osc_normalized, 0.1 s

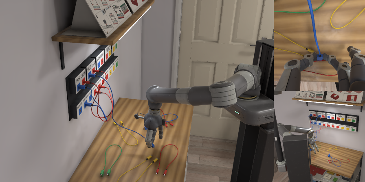R 541 -110 853, 9 3 -100, -66 -75 -8, 13, tips 0 -18 175, 30 98 175, 0 18 178, -30 95 176. Base. Camera 1164 1232 1852, -34 -84 -42, -93 37 1

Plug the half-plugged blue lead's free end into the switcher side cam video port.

[0.002, -0.001, 0.018, 0.000, 0.000, 0.000, 1.00, 0.000, 0.000, 0.000, 0.000, 0.000, 0.000, 0.000, 0.000, 0.000, 0.000, 0.000, 0.000, 0.000, 0.000, 0.000]
